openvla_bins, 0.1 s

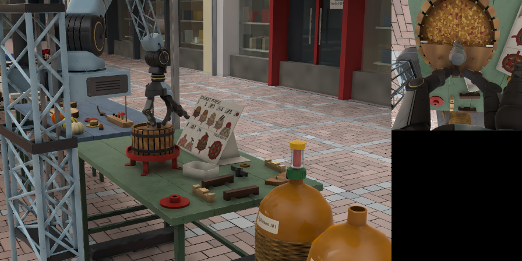R -160 -41 2302, 1 97 22, 86 -12 49, 26, tips 0 -26 176, 30 124 158, 0 23 178, -30 124 158. Camera 707, -1 -97 -23

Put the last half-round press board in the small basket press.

129 122 126 128 128 128 43 128 128 128 128 128 128 128 128 128 128 128 128
